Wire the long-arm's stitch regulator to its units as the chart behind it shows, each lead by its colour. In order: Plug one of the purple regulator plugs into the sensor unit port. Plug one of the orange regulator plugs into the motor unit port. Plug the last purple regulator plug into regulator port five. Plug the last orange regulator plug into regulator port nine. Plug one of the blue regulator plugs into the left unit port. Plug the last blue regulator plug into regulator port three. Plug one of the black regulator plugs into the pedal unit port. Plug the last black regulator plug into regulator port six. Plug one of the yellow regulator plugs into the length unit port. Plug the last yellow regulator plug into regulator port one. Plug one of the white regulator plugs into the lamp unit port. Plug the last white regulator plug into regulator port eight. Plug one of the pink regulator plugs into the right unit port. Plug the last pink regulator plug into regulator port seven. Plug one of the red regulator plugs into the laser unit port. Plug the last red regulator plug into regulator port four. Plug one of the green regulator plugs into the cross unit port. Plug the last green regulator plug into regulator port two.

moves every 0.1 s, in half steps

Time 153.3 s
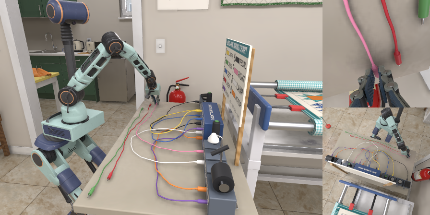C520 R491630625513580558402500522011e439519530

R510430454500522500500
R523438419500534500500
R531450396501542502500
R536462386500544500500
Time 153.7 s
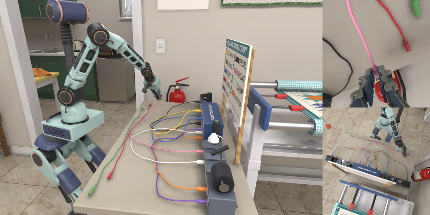C520 R495617610526580554410500544011e424508525

R538472385500544500500
R539478384498546501500
R541480385498544501500
R544480383500546500500
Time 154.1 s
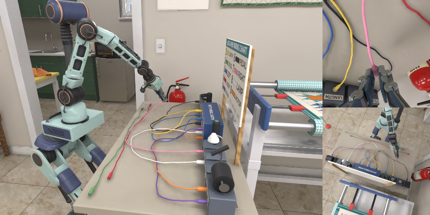C520 R505611582544580541433499574011e412502523

R542480381500548500500
R544480385497546500500
R546478386497546500500
R548478384500546500500
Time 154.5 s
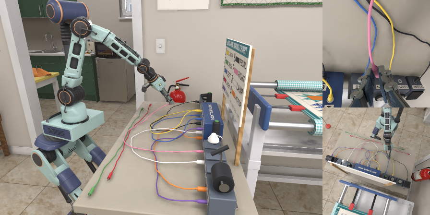C520 R515606557554581523462499592011e406500526

R549480386500546500500
R552480386499548498500
R556484388497548500500
R557488392499546498500
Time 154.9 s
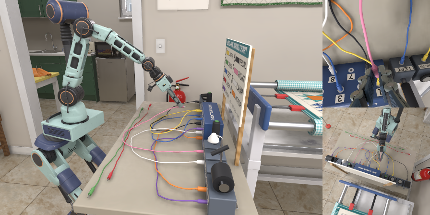C520 R527602532559581503496499600011e408501528

R558496402499540498500
R557502416499532498500
R548512442500518500500
R535516467
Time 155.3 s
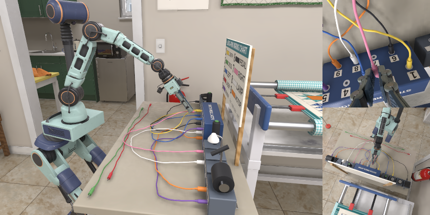C520 R538604516558581492515499599011e418505530

R518512487
R506504498499500498500
hold
hold
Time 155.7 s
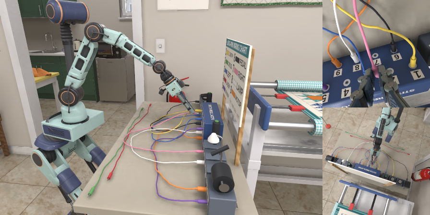C520 R539605516559580491515500599011e421506529

hold
hold
R504512499
R507526499
R507546499
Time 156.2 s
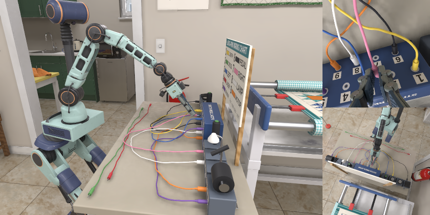C520 R540607515559581491515500599011e422507529

R503560500
R501568502
R500564503
R500550503
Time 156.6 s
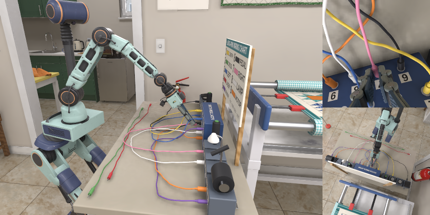C520 R540622516559580491515500599011e429511530

R501532502
R500514500
R500504500
hold
R500500500
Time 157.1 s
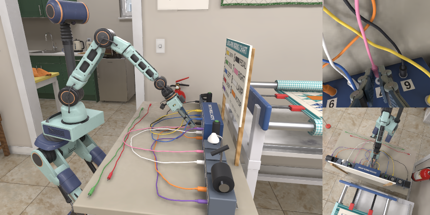C520 R540625516559580491515500599011e431513530

hold
R505498496
R510498494
R515500495
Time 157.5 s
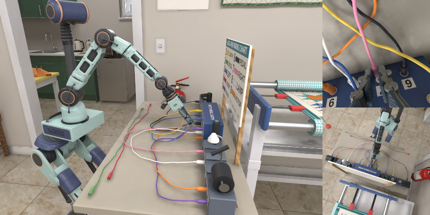C520 R541625515559580491515500599011e432513529

R514502498
R514500498
R514500498
R517498498
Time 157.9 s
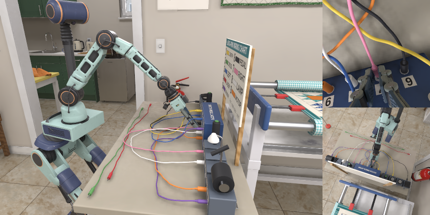C520 R545625515559581491515500599011e434515529

R521496497499500498500
R529496496499500496500
R530494495
R530494495
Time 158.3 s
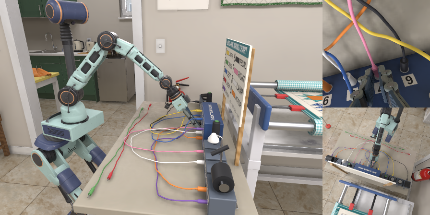C520 R547625514557581491515500599011e436517529

hold
hold
R507496499
R498500501500500494500
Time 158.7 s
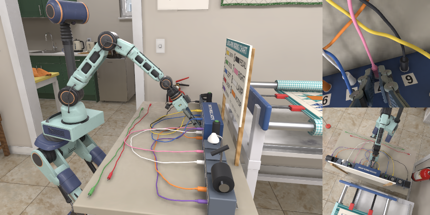C520 R547625514558581491515500599011e436517529

R496500501500500497500
hold
hold
hold
R497500500501500502510
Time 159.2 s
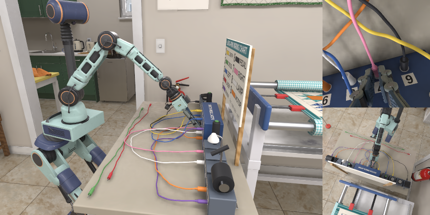C520 R547625514559580491515500599011e435516529

hold
hold
hold
hold
hold
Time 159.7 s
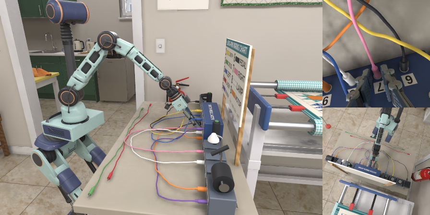C520 R547625515559581491515500599021e435516529

R486474502
R469446503
R451416505
R439406500500504500500
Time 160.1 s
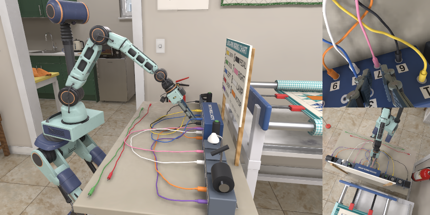C520 R541615515559580491515500599021e426510529

R422424475501520502500
R410458445503534503500
R408486424503542503500
R405500413503546503500
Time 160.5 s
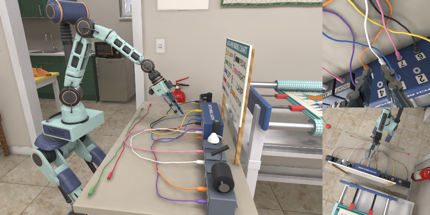C520 R520604503554581478540498592021e410501533

R409508410504546505500e466490516
R412512407504546505500
R413516406501546504500
R412518404501546504500
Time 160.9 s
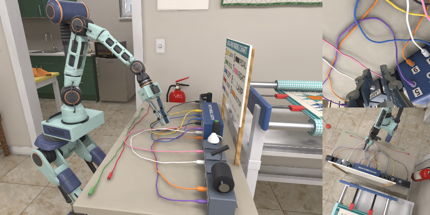C520 R501606483543583464568497573021e403499535

R413520406501546504500
R413518406503546503500
R416518409503544503500
R413518409503544503500
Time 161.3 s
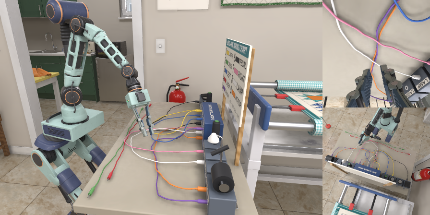C520 R482610463527584454588497547021e403499534

R414518407501546504500
R414516407501546504500
R416518409503544503500
R416518409503544503500
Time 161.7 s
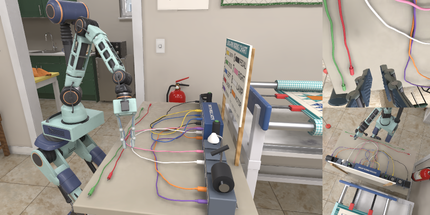C520 R463614443509586450599498515021e409501532

R422520417503540503500
R433522426501536502500
R451520447500526503500
R470518468500516503500
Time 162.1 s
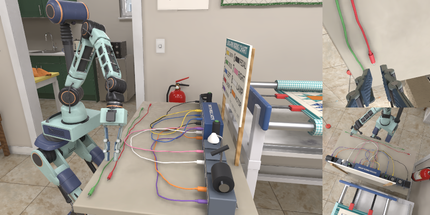C520 R450618428495587450600500491021e418505526

R484510485
hold
R501500502
hold
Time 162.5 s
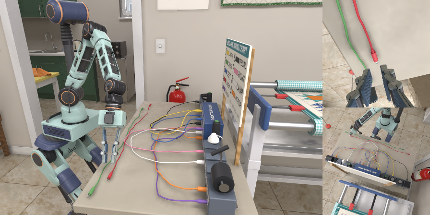C520 R449619427494587450599500489021e420506525

hold
hold
R500512494
R499528490
R501544492
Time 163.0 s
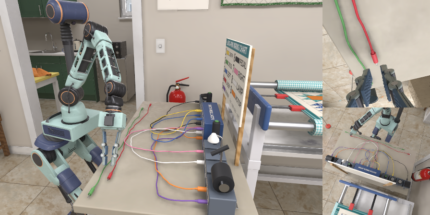C520 R449622426494587450599500489021e422507523

R500550494499500498500
R500542497
R500528500
R500518500
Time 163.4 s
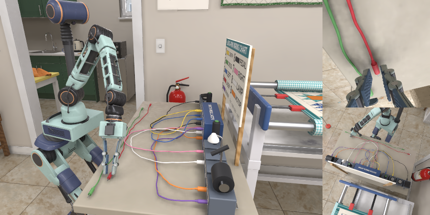C520 R449631425495586450599500489021e428511521

R500514500
hold
hold
R500500500500500500479
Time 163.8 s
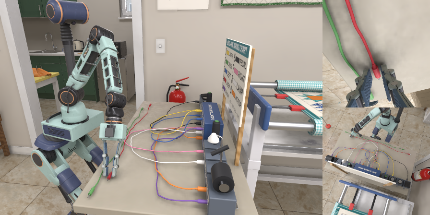C520 R449633425495586450599500489021e429512520

hold
hold
hold
hold
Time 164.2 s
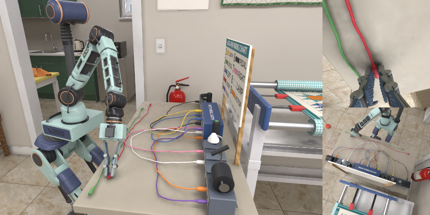C520 R449633425495586450599500489011e429512520

hold
hold
hold
R502474499500496500500
R506448500500490500500
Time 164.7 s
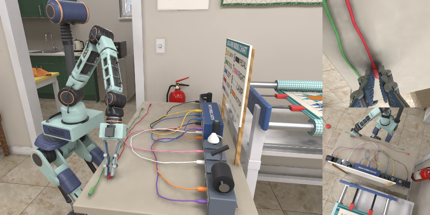C520 R449631425495586450600500490011e427511521

R531440502500474500500
R558452503500458500500
R572468501501450502500
R579478500500448500500
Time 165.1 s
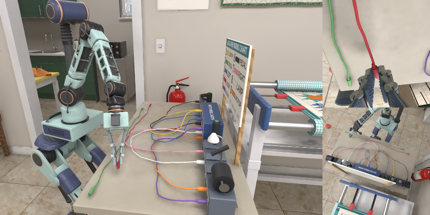C520 R460620426508587451598500518011e417505519

R582486497500448500500
R584490496500448500500
R585492495500446500500
R585494495500446497500
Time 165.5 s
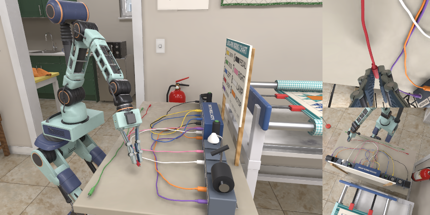C520 R478618425526587458584501554011e413506509

R587496493500448497500
R587500491502448499500
R589502489500448500500
R589504489499448498500
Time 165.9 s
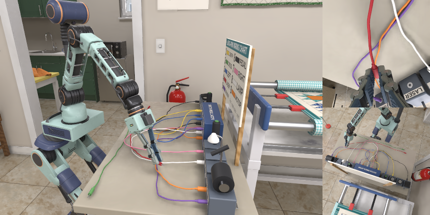C520 R497618423540587471557501582011e413511494

R591508489500448497500
R590514488502450499500
R585524488500456500500
R576530490499464498500
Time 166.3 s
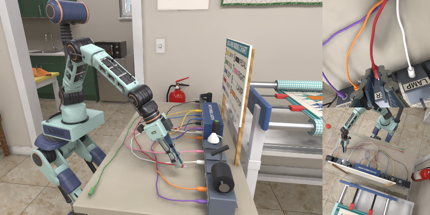C520 R517620421547587488524500597011e419524478

R551534495499478498500
R527534498
R511522501
hold
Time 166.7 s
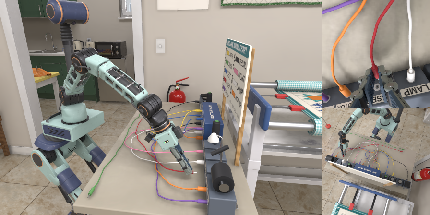C520 R524626420549587493514500599011e423533473

hold
hold
R509498492
R518498484
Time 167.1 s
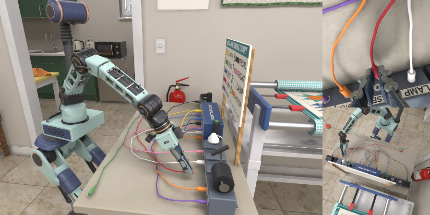C520 R525627420549587492514501599011e424533473

R522500486
R522498489
R519498491
R516500494
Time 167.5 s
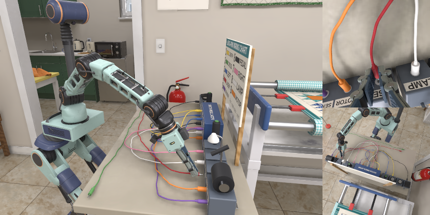C520 R530626417549587493514500599011e428538472

R516500497
R514500498
R519498497500500497500
R523496499
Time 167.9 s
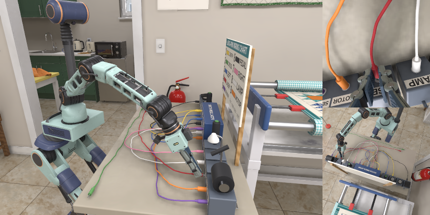C520 R533627416549587493514500599011e430541471

R528496499
R528494499499500496500
R527494500
hold
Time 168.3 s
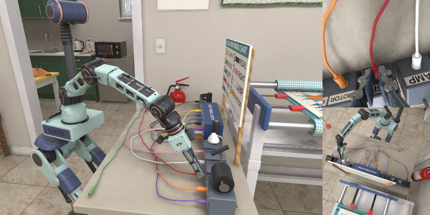C520 R535627416548587493514500599011e432544471

hold
R508496501499500496500
R498498501
R496498501
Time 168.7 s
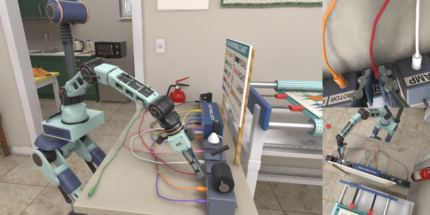C520 R535627416549587493514500599011e432543471

R497498503500500500500
hold
hold
R497498503502500499510
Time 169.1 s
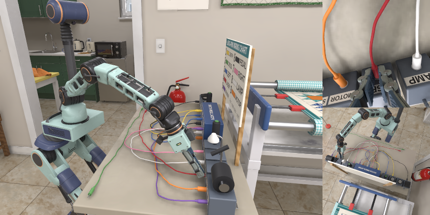C520 R535627416549587492514501599011e432542472

hold
hold
hold
hold
hold
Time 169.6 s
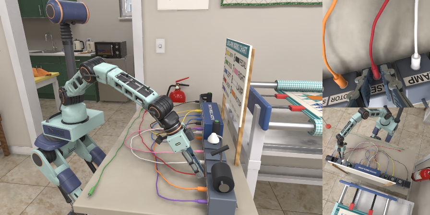C520 R534626416549587493515500599021e431542471

R488474505500496500500
R476448513498492501500
R466428537498484501500
R461428568501476502500
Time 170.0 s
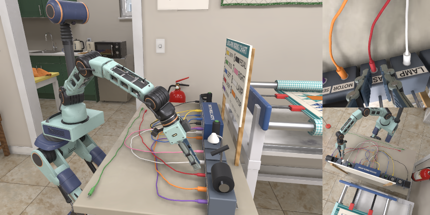C520 R530617420549587495508501600021e426534473

R459444594501472502500
R461468608501470502500
R465486618501470502500
R462492621500470500500
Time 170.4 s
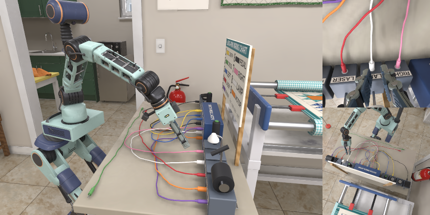C520 R521608442549587506487501599021e415520481

R462496621501470502500
R462498618501470502500
R462500618503470500500
R462500618503470500500
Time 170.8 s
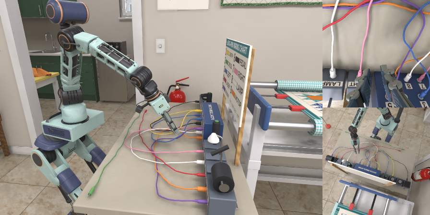C520 R514607465548587515469501595021e406511489

R462502618501470502500
R463502617501470502500
R462504618501470502500
R462504618501470502500
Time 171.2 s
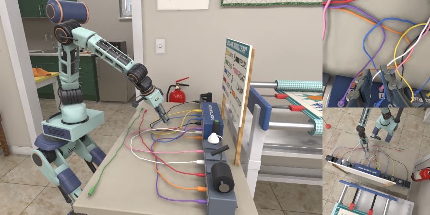C520 R504608494542587526446501584021e400505497

R463506617501470502500
R462506618501470502500
R462508618501470502500
R462508618501470502500
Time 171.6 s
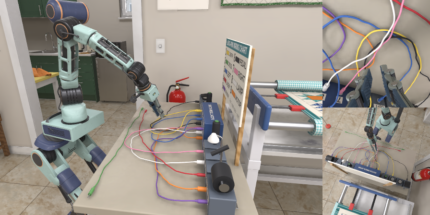C520 R496609519535587534429501570021e397501504

R463508617501472502500e496494517
R463510617503472500500e499496514
R462512615503470500500e506498516
R463512617501470502500e510498515
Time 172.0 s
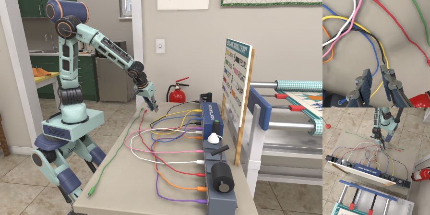C520 R488611544527587542416500554021e397500509

R463512617500470500500e518500511
R462512618500472500500
R462514615503472500500
R462516615503472500500
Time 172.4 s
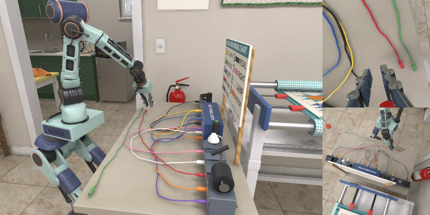C520 R479614570517587546406500534021e401501512

R467516603501474502500
R471516594500476500500
R480518568502484499500
R489516542502490499500
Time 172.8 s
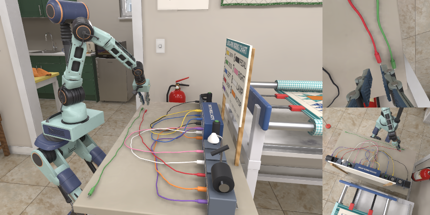C520 R473617588509587548402500519021e410503514

R494510521
hold
hold
hold
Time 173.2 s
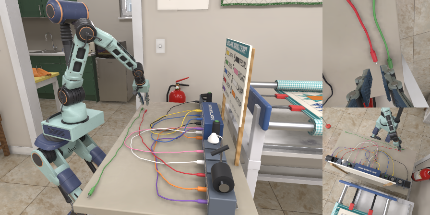C520 R472619592508587549401500516021e412504515

R500514503501500502500
R501528507
R502542506
R501548504
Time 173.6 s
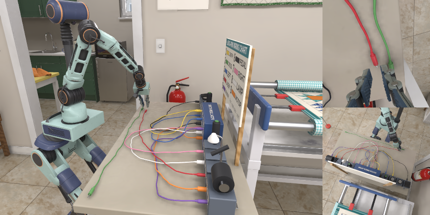C520 R472624593507587550401500516021e418506514

R500542503
R500528500
R500518497
R500512500
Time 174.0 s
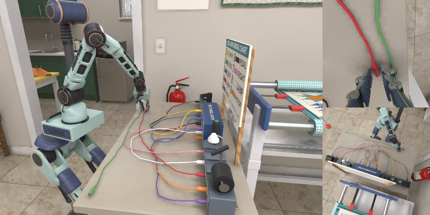C520 R472632594507586550401500516021e423509513

R500506500
R500502500
hold
R500500500500500500479
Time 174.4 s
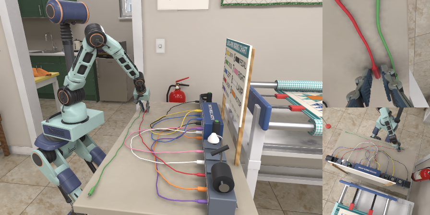C520 R472632594508587550401500516021e424510513

hold
hold
hold
hold
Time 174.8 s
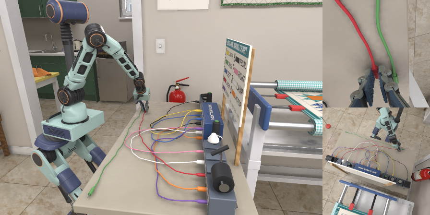C520 R472632594508586550401500516011e424510513

hold
hold
hold
R500472497500504500500
R504442489500508500500
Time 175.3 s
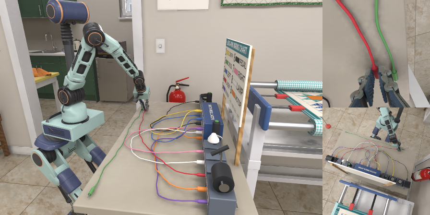C520 R472630593508586550401500517011e422509513

R514432456500522500500
R531438420500536500500
R540450396501544502500
R543462388501546502500
